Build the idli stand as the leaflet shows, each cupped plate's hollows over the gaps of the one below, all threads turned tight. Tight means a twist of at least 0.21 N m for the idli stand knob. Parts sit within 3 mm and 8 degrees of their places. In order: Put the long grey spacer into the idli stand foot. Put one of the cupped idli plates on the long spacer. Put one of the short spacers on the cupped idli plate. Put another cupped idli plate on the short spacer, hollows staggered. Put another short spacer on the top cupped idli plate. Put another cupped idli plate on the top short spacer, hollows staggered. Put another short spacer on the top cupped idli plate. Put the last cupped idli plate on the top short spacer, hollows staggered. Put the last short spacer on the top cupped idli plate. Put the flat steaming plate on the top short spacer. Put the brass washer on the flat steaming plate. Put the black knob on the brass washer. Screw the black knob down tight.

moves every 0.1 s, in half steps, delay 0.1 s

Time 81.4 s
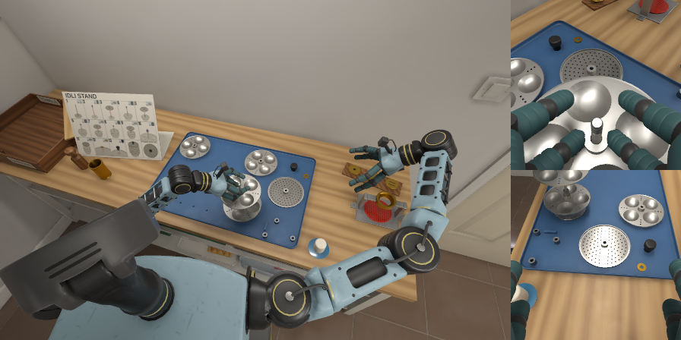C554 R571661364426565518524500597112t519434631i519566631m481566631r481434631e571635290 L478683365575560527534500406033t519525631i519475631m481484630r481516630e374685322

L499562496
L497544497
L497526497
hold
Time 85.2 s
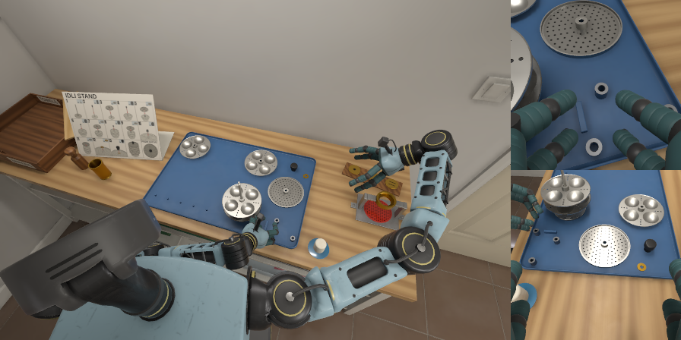C554 R571661364426565518524500597112t519434631i519566631m481566631r481434631e571635290 L499705337541565563584500446029t519523631i519477631m481477631r481523631e405697306

L497540497t500497499i500505499m500505499r500495499
L497542499t500492498i500512496m500512496r500488496
L497538499t500503502i500496502m500495502r500505502
L497534499t500503502m500494502r500506502
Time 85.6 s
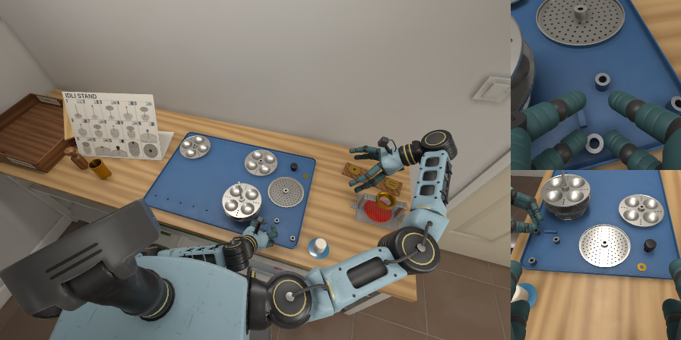C554 R571661364426565518524500597112t519434631i519566631m481566631r481434631e571635290 L499713337541566563584500446012t519516630i519487629m481487629r481513629e403698305

hold
Lt500502500
hold
hold
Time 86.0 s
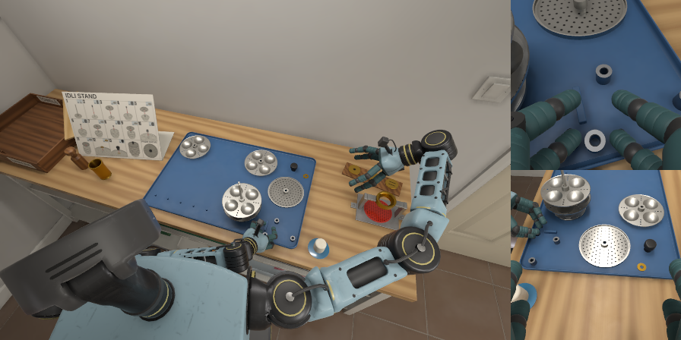C554 R571661364426565518524500597112t519434631i519566631m481566631r481434631e571635290 L499715337541566563584500446024t519520631i519480631m481480631r481520631e402698304

hold
Lm500508500r500492500
Lm500517495r500484495
Lm500517494r500483494
Lm500517493r500483493
Lm500517492r500483492
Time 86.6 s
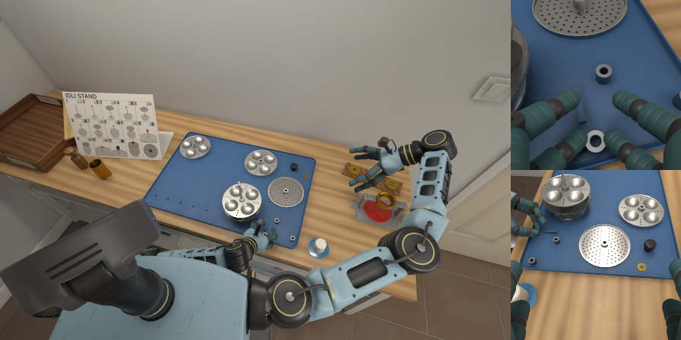C554 R571661364426565518524500597112t519434631i519566631m481566631r481434631e571635290 L499715337541566563584500446024t519520631i519480631m481486630r481514630e402698304

hold
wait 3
L497474499e507492512
L496446500500502500500
L488412509500512500500
